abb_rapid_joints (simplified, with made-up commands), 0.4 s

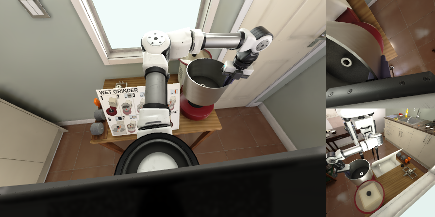R joints -2 105 90 94 76 90 -72, 611 -384 1009, 0 0 -100, -34 -94 -1, 3. Torso joints 657. Base. Head -6 58. Camera 240 -8 1433, 52 -6 -85, -11 -99 0
MoveAbsJ [-1.9,104.7,89.6,94.2,75.7,89.6,-72.1], v10, fine, tool0;
g_MoveTo 3.3;
Set_torso [656.7];
Set_base [0.0,0.0,0.0];
Set_head [-6.3,58.3];

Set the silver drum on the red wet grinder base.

MoveAbsJ [0.4,105.6,91.4,92.8,75.8,91.9,-72.5], v30, fine, tool0;
g_MoveTo 0.0;
Set_base [0.0,-0.1,0.0];
